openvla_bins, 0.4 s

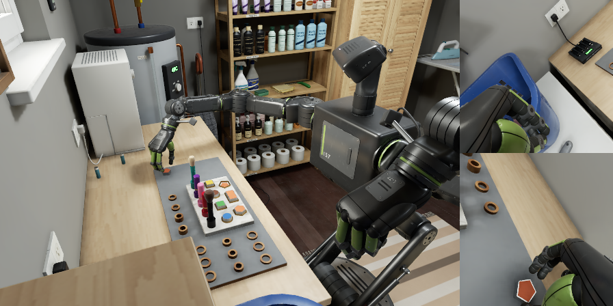R -247 46 1201, 4 87 49, -56 42 -71, 39, tips 14 19 125, 24 74 125, 6 74 126, -10 40 66, -22 39 60. L 194 145 480, 3 88 48, 97 -14 19, 0, tips 15 -41 123, 24 -49 125, 6 -50 125, -10 -41 61, -22 -40 55. Camera 674, -3 -87 -49

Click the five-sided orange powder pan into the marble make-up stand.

127 142 136 128 128 128 71 129 134 128 128 124 128 128 123 128 128 128 128 128 128 128 128 128 128 128 128 128 0 128 128 128 128 128 128 128 128 128 128 128 128 128 128 128
